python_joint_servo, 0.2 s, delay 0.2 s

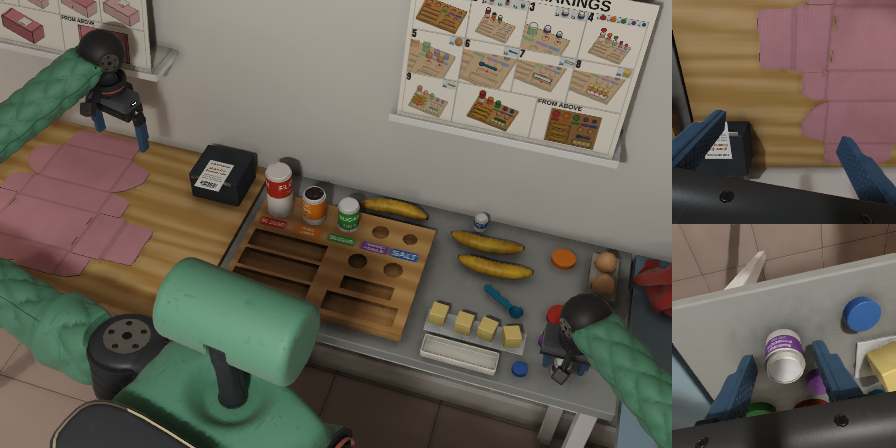R joints 123 76 -123 132 88 -76 40, 583 -370 32, 19 5 -98, -26 97 0, 56. L joints 82 95 -53 118 105 -115 27, 480 617 244, 0 0 -100, 0 100 0, 110. Torso joints 460. Camera -393 -442 1359, 58 35 -73, 52 -85 1
right.servo_j([2.149, 1.333, -2.140, 2.312, 1.531, -1.320, 0.699])
right.gripper.move(0.056)
left.servo_j([1.439, 1.653, -0.932, 2.056, 1.830, -2.009, 0.464])
left.gripper.move(0.110)
torso.move(0.460)

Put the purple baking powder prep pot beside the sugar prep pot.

right.servo_j([2.149, 1.331, -2.139, 2.311, 1.531, -1.322, 0.700])
right.gripper.move(0.000)
